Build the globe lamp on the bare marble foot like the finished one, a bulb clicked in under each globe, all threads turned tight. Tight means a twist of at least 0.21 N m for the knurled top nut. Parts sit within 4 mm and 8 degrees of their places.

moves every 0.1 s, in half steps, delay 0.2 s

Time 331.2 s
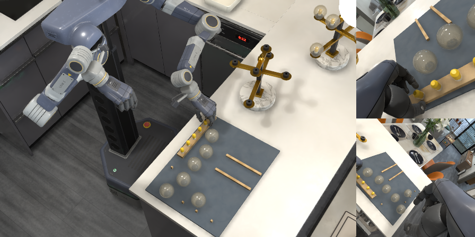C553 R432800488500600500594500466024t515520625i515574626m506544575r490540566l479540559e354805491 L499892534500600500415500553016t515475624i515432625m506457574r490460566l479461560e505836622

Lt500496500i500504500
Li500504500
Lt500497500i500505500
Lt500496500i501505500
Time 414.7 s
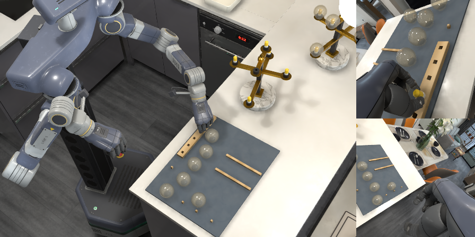C553 R426800444500600500599500484024t515520625i515574626m506544575r490540566l479540559e350805432 L493892526500600500477500597003t515466624i516441625m506456567r490460559l479460554e457853621

L509420508500496500500m500499498r500499499
L524412515501492502500m500499498l500499499
L542414525501484502500
L558422533500478500500r499499499l500499499e530456510
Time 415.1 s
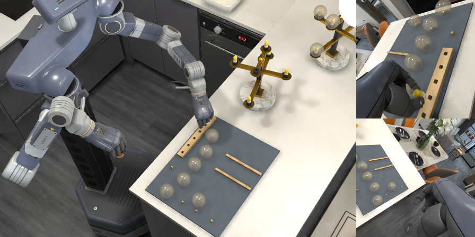C553 R426800444500600500599500484024t515520625i515574626m506544575r490540566l479540559e350805432 L494881526501600500476500597003t515466624i516441625m507455564r490459557l478459552e462849622

L566426537498476501500e529454511
L569426538500474500500
L568428539500474500500
L566428537499474498500
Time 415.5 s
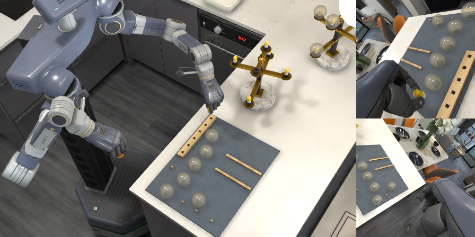C553 R426800444500600500599500484024t515520625i515574626m506544575r490540566l479540559e350805432 L506863532500600500462500593003t515466624i516441625m507455563r490458556l478458551e468839623

L566426537499474498500
L566426537500476500500
L566428537500476500500e524442495
L568428536502474499500e522438493
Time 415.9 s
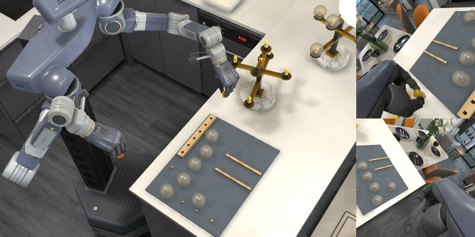C553 R426800444500600500599500484024t515520625i515574626m506544575r490540566l479540559e350805432 L521848540500600500445500583003t515466624i516441625m507455563r490458556l478458551e473830623

L568426536502474499500e520438487
L566428537500474500500e518438484
L568436539499474498500
L566448537500474497500
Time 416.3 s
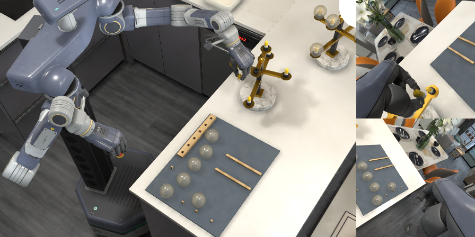C553 R426800444500600500599500484024t515520625i515574626m506544575r490540566l479540559e350805432 L537832547499600500430499571003t515466624i516441625m507455563r490458556l478458551e478817621

L558464533502478499500
L546480527500482500500
L526492518
hold
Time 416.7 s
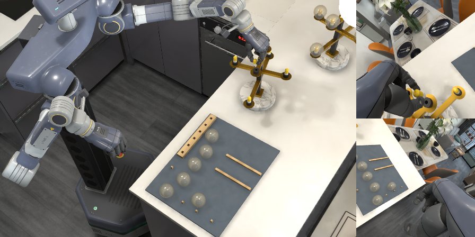C553 R426800444500600500599500484024t515520625i515574626m506544575r490540566l479540559e350805432 L551821554499600500418499557003t515466624i516441625m507455563r490458556l478458551e481805617

hold
hold
hold
hold
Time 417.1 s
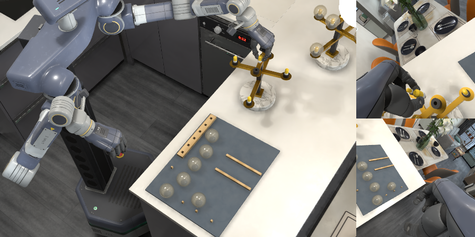C553 R426800444500600500599500484024t515520625i515574626m506544575r490540566l479540559e349805432 L555820556500600500416500554003t515466624i516441625m507455563r490458556l478458551e481804616

L492512503499498498500
L486526505
L485534507498498497500
L485532507
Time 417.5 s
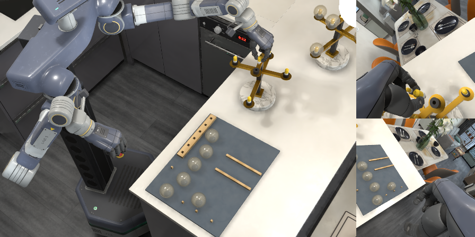C553 R426800444500600500599500484024t515520625i515574626m506544575r490540566l479540559e350805432 L554822556500600500415500553003t515466624i516441625m507455563r490458556l478458551e481805617

L489528506
L495522504
L498516501
L498512501e498502504
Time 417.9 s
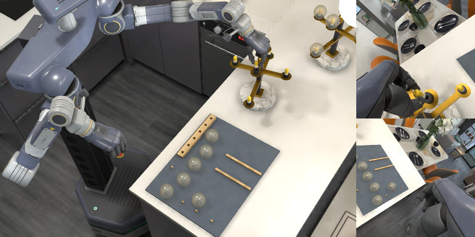C553 R426800444500600500599500484024t515520625i515574626m506544575r490540566l479540559e350805432 L552828557501600499415502553003t515466624i516441625m507455563r490458556l478458551e479812621

L497510502
L497506502
L497504502t502486496r500499500
hold
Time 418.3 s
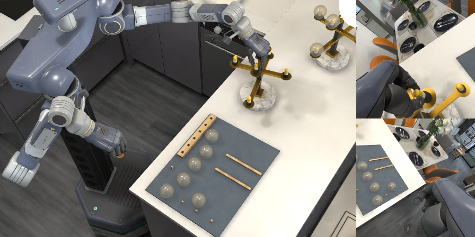C553 R426800444500600500599500484024t515520625i515574626m506544575r490540566l479540559e350805432 L552831557502600499415502553003t515466624i516441625m507455563r490458556l478458551e479813622

hold
hold
L497504502
L497506502t501489497i502511496
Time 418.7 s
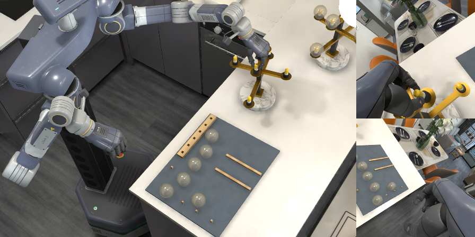C553 R426800444500600500599500484024t515520625i515574626m506544575r490540566l479540559e350805432 L552832557501600499415502553003t515466624i516441625m507455563r490457556l478458551e479813622

L497504502t500496499i500504499
Lt500501500i500499500
Lt500502500i500498500
Lt500503500i500497500
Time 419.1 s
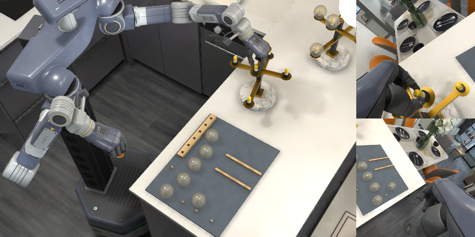C553 R426800444500600500599500484024t515520625i515574626m506544575r490540566l479540559e350805432 L552833557501600499415502553004t515466624i515440626m507455563r490457556l478458551e479814622

Lt500504500i499497500
Lt500506500i499494500m500501505r500502503l501502502
Lm500501504r500501503l500501502
Lm500501507r500502507l501502506
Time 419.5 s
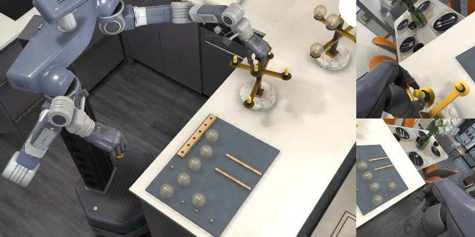C553 R426800444500600500599500484024t515520625i515574626m506544575r490540566l479540559e350805432 L552833557501600499415502553010t515471624i515436626m507455563r490457556l478458551e479814622

L497500502499502498500m500500504r500500504l501501504
Lm500499504r500500504
L498498504500500500500m500500502r500500502l500500502
Lm499500502r500500502
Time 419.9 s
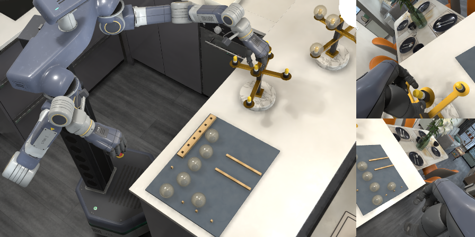C553 R426800444500600500599500484024t515520625i515574626m506544575r490540566l479540559e350805432 L552833557502600499415502553015t515474624i515432626m507456570r490459563l479461556e478814622

Lm499500502r500500502l500500502
L498496501m500500502
L498482501m500500502r500501501l501500501
L496468501
L488466507m500500501
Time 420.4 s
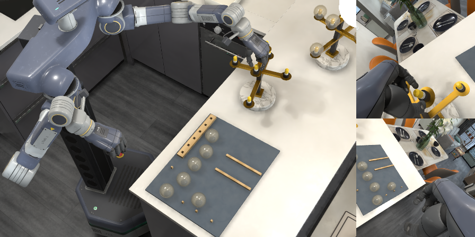C553 R426800444500600500599500484024t515520625i515574626m506544575r490540566l479540559e350805432 L552833557502600499415502553015t515474624i515431626m506456573r490459565l478461559e478814622

L481476512
L478490514
L479500516
L486502511
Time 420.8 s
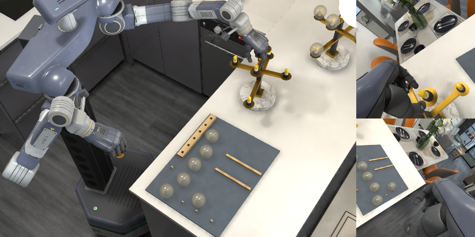C553 R426800444500600500599500484024t515520625i515574626m506544575r490540566l479540559e350805432 L550827558502600499415502553015t515474624i515431626m506456574r490460566l479461559e479812623

hold
hold
hold
hold
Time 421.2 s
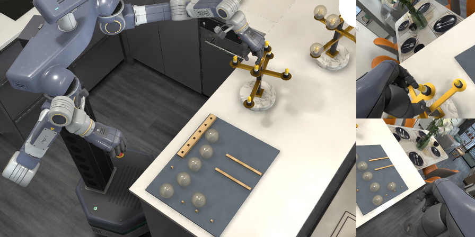C553 R426800444500600500599500484024t515520625i515574626m506544575r490540566l479540559e350805432 L547827560502600499415502553015t515474624i515431626m506456574r490460566l479461559e478813625

L497500502
L497504502
L497510502
L498514501
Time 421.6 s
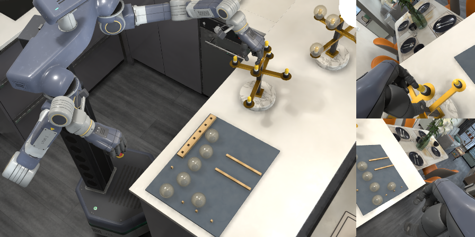C553 R426800444500600500599500484024t515520625i515574626m506544575r490540566l479540559e350805432 L547827560502600499415502553015t515474624i515431626m506456574r490460566l479461559e478813625

L500520503
L498526504i501500500
L498530504
L499536506
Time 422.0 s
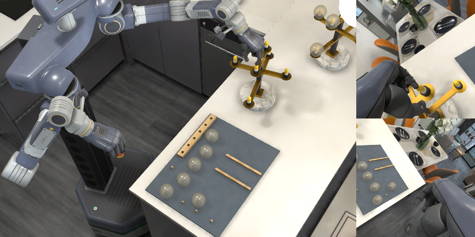C553 R425800444500600500599500484024t515520625i515574626m506544575r490540566l479540559e350805432 L547827559503600498415504553015t515474624i515432625m506456574r490460566l479461559e477814625

L499538506
L499542506i500498501
L499544506
hold
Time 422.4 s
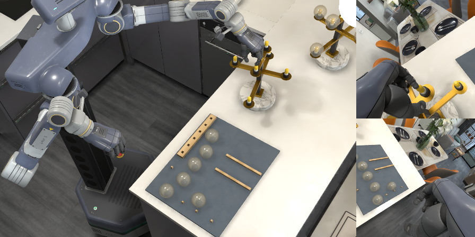C553 R425800444500600500599500484024t515520625i515574626m506544575r490540566l479540559e350805432 L547828559505600496416506553015t515474624i515433624m506456574r490460566l479461559e477816626

hold
Li500498502
hold
L499538506i500497502
L499514506
L500486503t500505500i501492502
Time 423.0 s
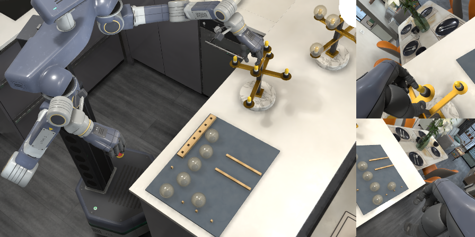C553 R425800444500600500599500484024t515520625i515574626m506544575r490540566l479540559e350805432 L547828559506600496415507553015t515474624i515433625m506456574r490460566l479461559e477816626

L495460494t500513500i501483501
L483446481t500520500i500478499
L461480459501498502500t500525500i500478498
L445524439500496500500t500526498i500479497e504512482
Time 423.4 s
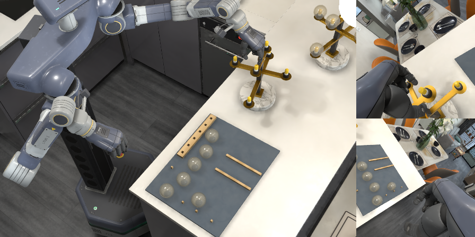C553 R427800444499600500599501484024t515520625i515574626m506544575r490540566l479540559e350805432 L547823558502600498415502553030t515483625i516419627m506456574r490460566l479461559e478812624

L445552431500496500500i500487498
L449558431500496500500
L452562431501496502500
L450560432501496502500
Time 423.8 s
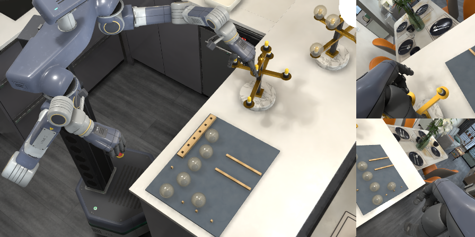C553 R426800444500600500599500484024t515520625i515574626m506544575r490540566l479540559e350805432 L535830543502600499414502550071t515512623i515394624m506456574r490460566l479461559e479816619

L448560432498496501500e500524467
L446558433498496501500e499524463
L446558433500496500500e497528457
L446560433e496528452
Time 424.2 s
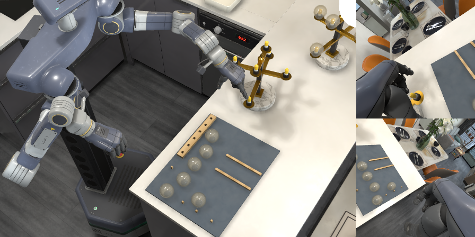C553 R426800444500600500599500484024t515520625i515574626m506544575r490540566l479540559e350805432 L525842530501600499412501548072t515512623i515394624m506456574r490460566l479461559e479820613

L450560432500496500500e495524451
L450560432
L449560433500496500500
L447558435500496500500
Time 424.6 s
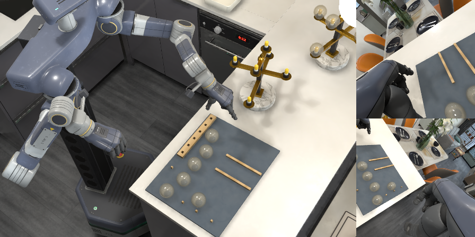C553 R426800444500600500599500484024t515520625i515574626m506544575r490540566l479540559e350805432 L514855515501600500411501545072t515512623i515394624m506456574r490460566l479461559e478826603

L449556433500496500500
L450556435e485512441
L457548445500498500500
L465538458498496501500
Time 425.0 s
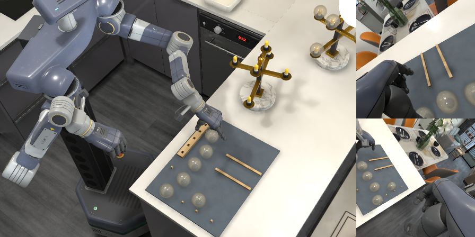C553 R426800444500600500599500484024t515520625i515574626m506544575r490540566l479540559e350805432 L503868499500600500410500543072t515512623i515394624m506456574r490460566l479461559e475831591

L480522477
hold
hold
hold
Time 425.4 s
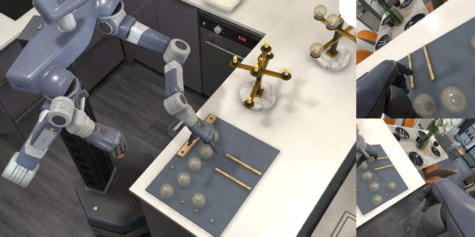C553 R426800443500600500599500484024t515520625i515574626m506544575r490540566l479540559e350805432 L497875491500600500409500541072t515512623i515394624m506456574r490460566l479461559e472833582

hold
hold
hold
hold
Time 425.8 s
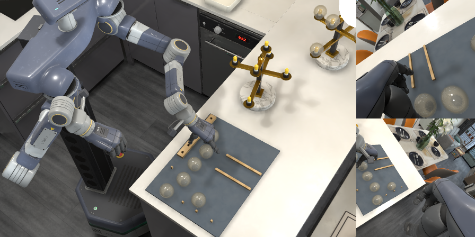C553 R426800444500600500599500484024t515520625i515574626m506544575r490540566l479540559e350805432 L497875492500600500409500541072t515512623i515394624m506456574r490460566l479461559e472833582

Li501500500m500500502
Li503500500m499497518
Li506499500m498483538
Li507498500m499450545
Lm501447530
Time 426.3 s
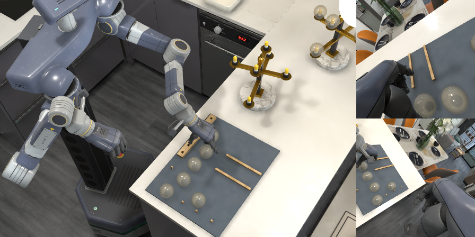C553 R426800444500600500599500484024t515520625i515574626m506544575r490540566l479540559e350805432 L497875492500600500409500541071t515512623i518397625m506456587r490460566l479461559e472833582

Lm502462509
Lm501481500
hold
hold
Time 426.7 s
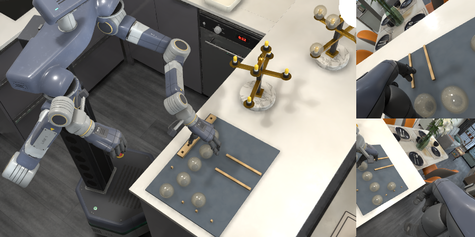C553 R426800444500600500599500484024t515520625i515574626m506544575r490540566l479540559e350805432 L497875492500600500409500541096t515512623i523395624m506403626r490460566l479461559e472833582

hold
Lt500489502i500505501m500506500
Li500512501m500512500
Lt500491501i500512500m500512500
Lt500495500i500504500m500505500
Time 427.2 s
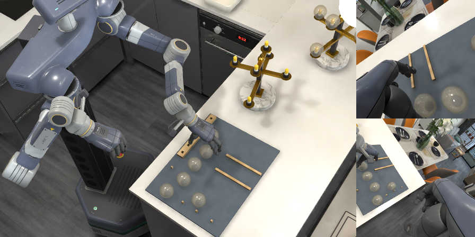C553 R426800444500600500599500484024t515520625i515574626m506544575r490540566l479540559e350805432 L497875492500600500409500541096t515510623i524396625m506396625r490460566l479461559e472833582

Lt500499500
Lt500494500i500503500m500503500r500500499
Lt500498500i500503500m500502500r500500501
Lt500494500m500503500r500500499
Lt500501500m501500500r500500501
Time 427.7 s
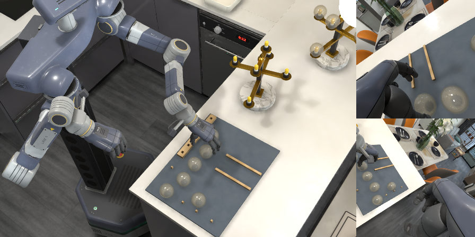C553 R426800444500600500599500484024t515520625i515574626m506544575r490540566l479540559e350805432 L497875492500600500409500541072t515496624i523409626m506409625r490460566l479461559e472833582

hold
Lm500499500
B500501498
B499506487
B499516470
B499525454
L497496510 B499528447
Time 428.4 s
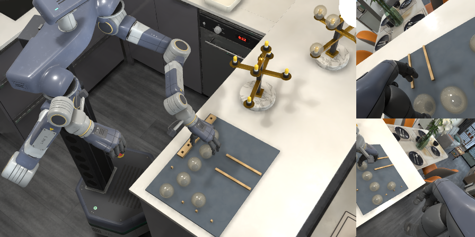C553 R425800443500600500599500483024t515520625i515574626m506544575r490540566l479540559e348805433 L496875490500600500410500543075t515498624i523409626m506408625r490460567l479461559e472833582

B498527449
B498521461
B499511479
hold
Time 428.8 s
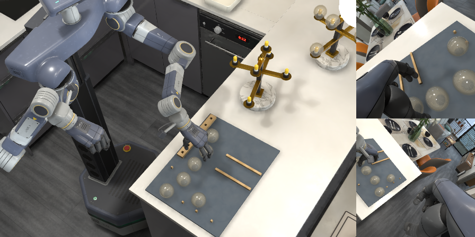C553 R410799449500600500595500469024t515520625i515574626m506544575r490540566l479540559e333804449 L488875485500600499417500555075t515498624i524409626m506408625r490460567l479461559e478833578

hold
hold
hold
hold
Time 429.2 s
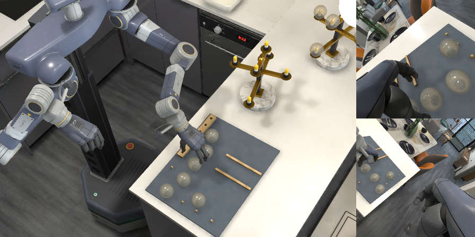C553 R407800449500600500594500465024t515520625i515574626m506544575r490540566l479540559e330805453 L486875482500600500419500559075t515498624i524409626m506408625r490460567l479461559e479833576

hold
hold
hold
hold
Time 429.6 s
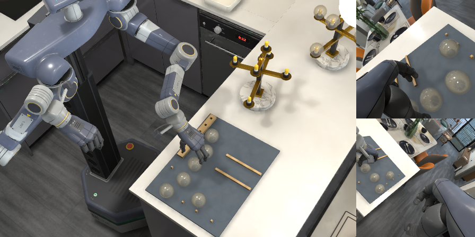C553 R407800450500600500594500465024t515520625i515574626m506544575r490540566l479540559e330805453 L486875483500600500419500558075t515498624i524409626m506408625r490460567l479461559e479833576

L500516503
L502532506
L503544508
L502546506
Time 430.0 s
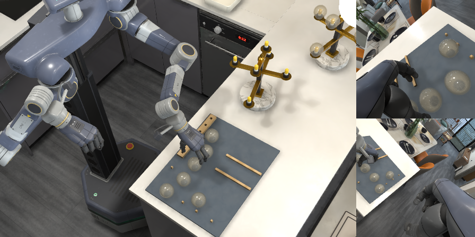C553 R407800449500600500594500465024t515520625i515574626m506544575r490540566l479540559e330805453 L486876482500600500419500559075t515498624i524409626m506408625r490460567l479461559e479834576

L501542504
L500532503
L500518503
hold
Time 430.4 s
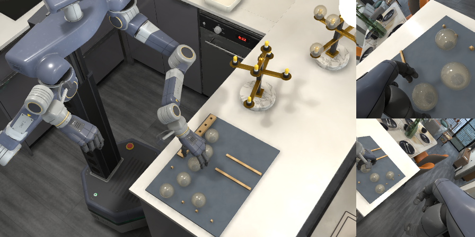C553 R407800450500600500594500465024t515520625i515574626m506544575r490540566l479540559e330805453 L487886483500600500419500559075t515498624i524409626m506408625r490460567l479461559e477838578

hold
L498498504
L498500504
L498508501502500499500
L498516501
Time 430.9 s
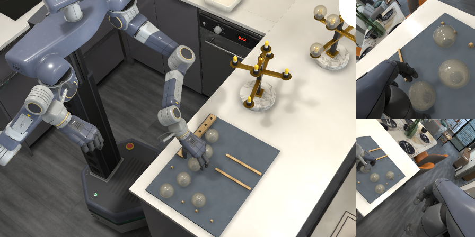C553 R407800449500600500594500465024t515520625i515574626m506544575r490540566l479540559e330805453 L487888483500600500419500559075t515498624i524409626m506408625r490460567l479461559e476839578

hold
hold
hold
Lt500495500i500504500m500505500
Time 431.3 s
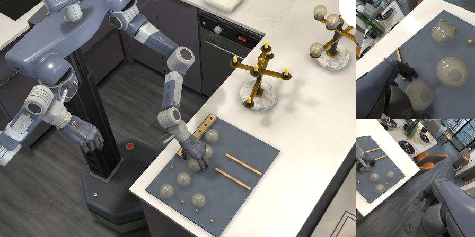C553 R407800449500600500594500465024t515520625i515574626m506544575r490540566l479540559e330805453 L486891483500600501419500559075t515498624i524409626m506408625r490460567l479461559e476840577

hold
Li500504500m500505500
Lt500496500i500504500m500505500
Lt500496500i500504500m500505500
Lt500496500i500504500m500505500
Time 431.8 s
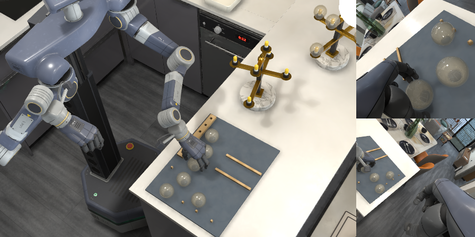C553 R407800449500600500594500465024t515520625i515574626m506544575r490540566l479540559e330805453 L486891483500600500419500559066t515494624i523412626m506413625r490460567l479461559e476840578

Lt500496500i500505500m500505500
Lt500501500i500505500m501500500
Lt500501500i500505500m500499500
Lt500497500i500501500m500502500r500500499
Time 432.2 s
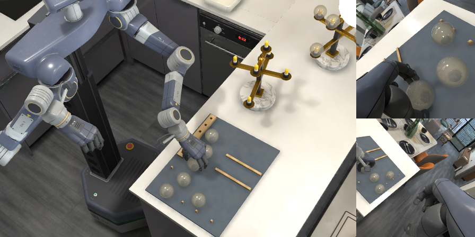C553 R407800449500600500594500465024t515520625i515574626m506544575r490540566l479540559e330805453 L486891483500600501419500559057t515490624i523418626m506418625r490460567l479461559e476840578

Lt500489499i500502499m500505499r500500498l500500499
Lt501484499i500504500m500507499r500500497l500500497
Lt501485499i499506500m500507499r500500497
L500500503t501485498i499508499m500509498r500500497l501500497
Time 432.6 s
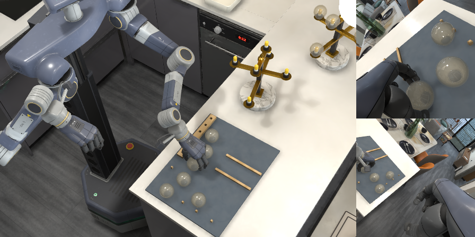C553 R407800449500600500594500465024t515520625i515574626m506544575r490540566l479540559e330805453 L486891483500600501419500559056t515490624i524420625m506419625r490460566l479461559e476840577

Li499509499r500500497
Lr500500497l501499498
Lr500500497l500500498
hold
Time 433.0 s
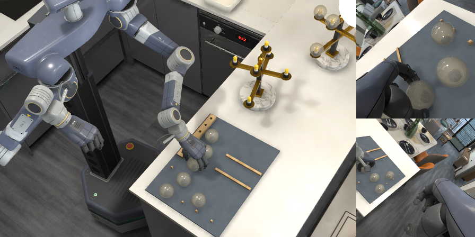C553 R407800449500600500594500465024t515520625i515574626m506544575r490540566l479540559e330805453 L486891483500600500419500559054t515489624i524420625m507420625r490460561l479461555e476840578

Lt501484499i500507499r500499497l500500498
hold
hold
Lr500499499l500499499
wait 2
